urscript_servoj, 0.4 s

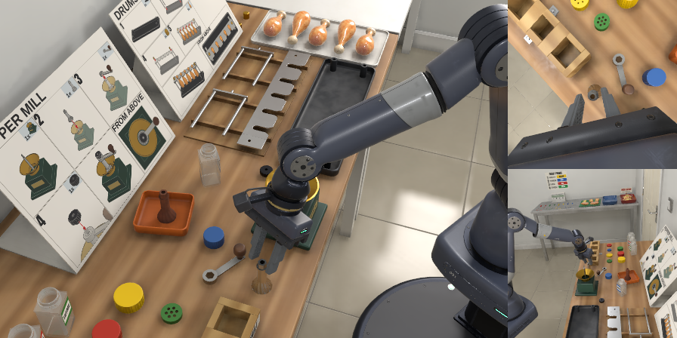R joints 30 31 85 14 48 -41, 525 -224 79, 34 1 -94, 5 -100 1, 34. Torso joints 440. Camera 975 278 976, -46 -54 -70, -76 64 0
servoj([0.5271, 0.5382, 1.4835, 0.2443, 0.8379, -0.7139])
rq_move(176)
set_torso([0.440])

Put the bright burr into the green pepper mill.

servoj([0.5283, 0.5385, 1.4833, 0.2443, 0.8390, -0.7149])
rq_move(255)
